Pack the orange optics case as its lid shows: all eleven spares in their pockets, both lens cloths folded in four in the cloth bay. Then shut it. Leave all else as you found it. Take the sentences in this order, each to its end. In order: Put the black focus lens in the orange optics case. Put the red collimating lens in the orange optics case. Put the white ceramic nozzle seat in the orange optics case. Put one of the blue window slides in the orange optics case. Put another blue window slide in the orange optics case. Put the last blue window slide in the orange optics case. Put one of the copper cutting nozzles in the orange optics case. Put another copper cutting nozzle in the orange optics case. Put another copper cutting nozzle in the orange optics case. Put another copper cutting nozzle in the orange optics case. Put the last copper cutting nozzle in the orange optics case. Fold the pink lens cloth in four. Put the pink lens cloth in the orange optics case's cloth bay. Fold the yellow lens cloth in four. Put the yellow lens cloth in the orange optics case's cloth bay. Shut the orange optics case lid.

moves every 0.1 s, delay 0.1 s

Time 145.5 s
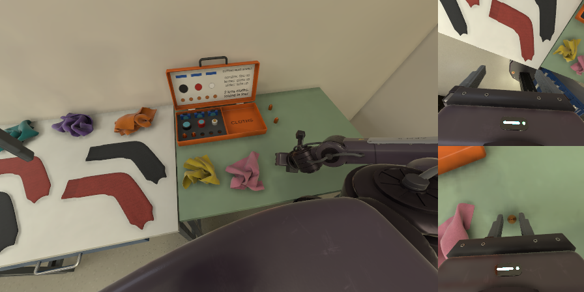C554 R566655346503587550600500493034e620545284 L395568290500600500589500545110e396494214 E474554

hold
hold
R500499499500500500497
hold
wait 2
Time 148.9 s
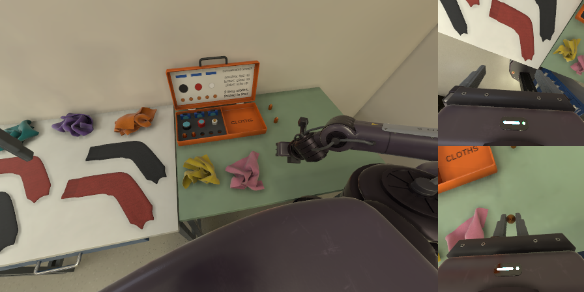C554 R561639349502587550600501495019e621545280 L395568290500600500589500545110e396493215 E474554

R456496519500495499500
R455496518500495500500
R455496516500495500500
R455496516501495500500
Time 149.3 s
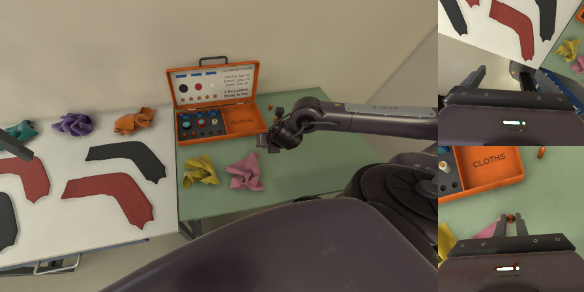C555 R543637356499587550600500502019e612551302 L395568290500600500589500545110e396493214 E474554

R456497517501496500497
R457499517500496500497
R459500516500496500497e464504532
R460500515500496500497
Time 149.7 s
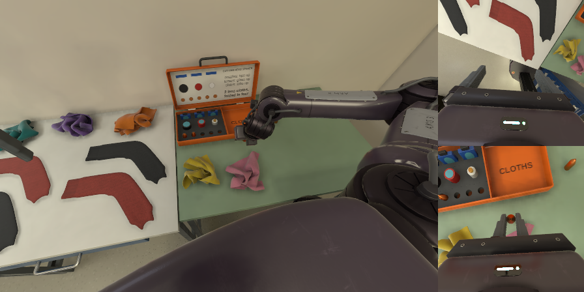C554 R523636365496587550600500509019e598556320 L395568290500600500589500545110e396493214 E474554

R461500515500496500497
R462502515500496500497
R461502515501497501497
R461502515501497501497
